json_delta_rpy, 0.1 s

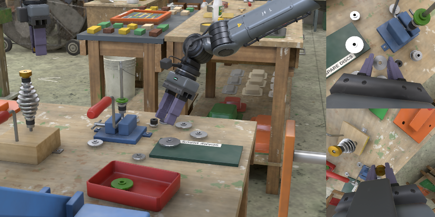R 345 -303 232, 0 0 -100, -73 -68 0, 27. L 289 33 49, 35 -35 -87, -71 -70 0, 40. Base. Camera 1508 345 513, -91 -24 -33, -25 97 0

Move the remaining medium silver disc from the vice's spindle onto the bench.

{"right": {"grip": 0.00}, "left": {"position": {"x": -0.2, "y": 0.1, "z": -7.3}, "grip": 0.31}}
